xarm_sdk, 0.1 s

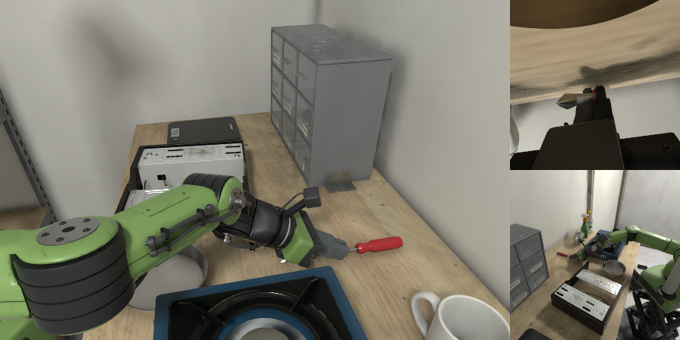R 433 532 878, 60 60 -53, -71 71 0, 5. Camera 563 84 1335, -48 69 -54, 83 56 -2
arm.set_servo_cartesian([432.7, 531.8, 878.2, 179.8, 57.8, -135.3])
arm.set_gripper_position(41)

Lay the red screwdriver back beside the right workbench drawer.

arm.set_servo_cartesian([432.5, 531.5, 877.7, 180.5, 57.6, -134.7])
arm.set_gripper_position(267)
